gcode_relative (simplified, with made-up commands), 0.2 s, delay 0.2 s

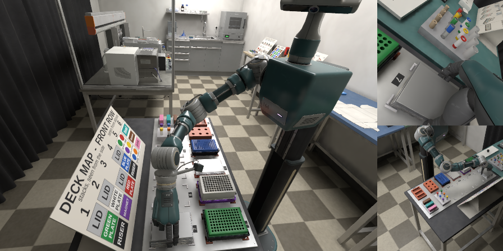R 531 189 32, 0 -1 -100, 18 98 -1, 81, tips 15 -1 124, 24 96 126, 7 96 125, -10 40 62, -21 39 56. Base. Camera 595 481 613, -27 -79 -55, -96 29 5

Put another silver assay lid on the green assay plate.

G91 G1 X-35.6 Y6.7 Z16.2 A0.0 B0.0 C0.0 S66.7
M100 (ring) 0.0 0.0 -1.0
M100 (little) -0.5 -0.2 -1.5
